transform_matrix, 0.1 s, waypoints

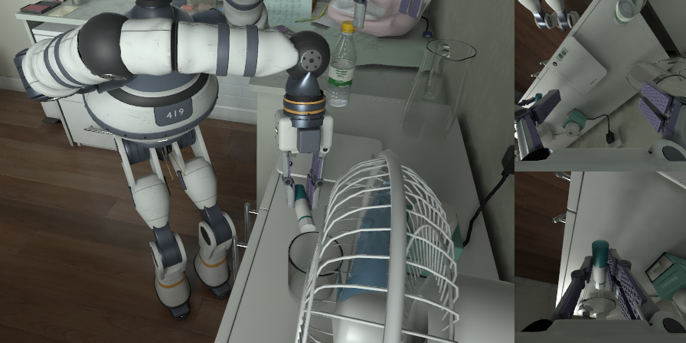R 480 74 888, 22 -10 -97, 43 90 0, 24. L 336 352 1087, 0 0 -100, 0 100 0, 120. Camera 848 -236 1348, -65 39 -65, 52 86 0
right matrix: -0.879 0.426 0.217 0.480 0.413 0.905 -0.101 0.074 -0.239 0.001 -0.971 0.888; gripper: 0.024
left matrix: -1.000 0.001 0.001 0.336 0.001 1.000 0.000 0.352 -0.001 0.000 -1.000 1.087; gripper: 0.120

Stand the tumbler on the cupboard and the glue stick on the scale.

right matrix: -0.879 0.426 0.215 0.479 0.414 0.905 -0.102 0.073 -0.238 -0.001 -0.971 0.895; gripper: 0.017
